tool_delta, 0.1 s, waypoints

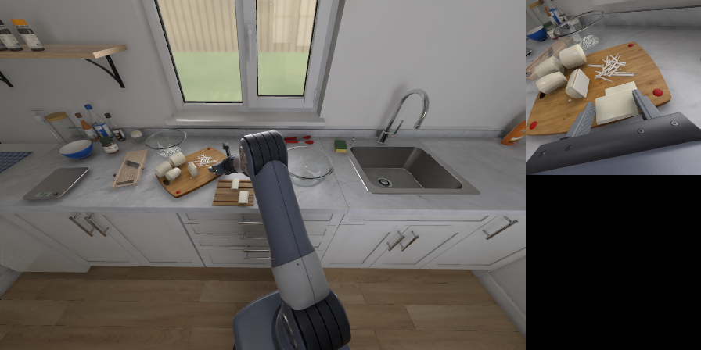R -230 585 710, -60 55 58, 70 0 72, 69. Base. Camera 1560, 0 67 74, 100 0 0

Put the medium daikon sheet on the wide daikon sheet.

R500500500501500500497 B500499500
